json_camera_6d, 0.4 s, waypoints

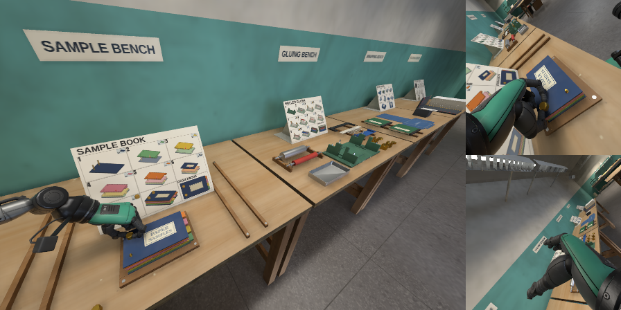R 303 -151 15, -52 -52 68, 85 -42 33, 96, tips 15 -12 123, 21 106 124, 4 106 125, -13 107 122, -28 104 102. L -312 250 480, 0 85 53, -90 23 -37, 3, tips 10 -34 107, 26 -59 108, 6 -45 70, -10 -42 62, -21 -40 56. Base. Camera 1336, 1 -85 -53
{"right": {"position": [0.303, -0.151, 0.015], "rotation": [-0.118, -0.742, -0.660, 0.845, -0.424, 0.325], "gripper": 0.096, "thumb": [0.015, -0.012, 0.123], "index": [0.021, 0.106, 0.124], "middle": [0.004, 0.106, 0.125], "ring": [-0.013, 0.107, 0.122], "little": [-0.028, 0.104, 0.102]}, "left": {"position": [-0.312, 0.250, 0.480], "rotation": [0.435, 0.481, -0.761, -0.900, 0.233, -0.368], "gripper": 0.003, "thumb": [0.010, -0.034, 0.107], "index": [0.026, -0.059, 0.108], "middle": [0.006, -0.045, 0.070], "ring": [-0.010, -0.042, 0.062], "little": [-0.021, -0.040, 0.056]}, "base": [0.000, 0.000, 0.000]}

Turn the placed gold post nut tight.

{"right": {"position": [0.303, -0.151, 0.016], "rotation": [-0.118, -0.742, -0.660, 0.845, -0.424, 0.325], "gripper": 0.096, "thumb": [0.015, -0.012, 0.123], "index": [0.021, 0.106, 0.124], "middle": [0.004, 0.106, 0.125], "ring": [-0.013, 0.107, 0.122], "little": [-0.028, 0.104, 0.102]}, "left": {"position": [-0.313, 0.250, 0.480], "rotation": [0.433, 0.481, -0.762, -0.901, 0.232, -0.366], "gripper": 0.007, "thumb": [0.008, -0.031, 0.106], "index": [0.028, -0.063, 0.108], "middle": [0.006, -0.045, 0.069], "ring": [-0.010, -0.042, 0.062], "little": [-0.021, -0.040, 0.056]}, "base": [0.000, 0.000, 0.000]}
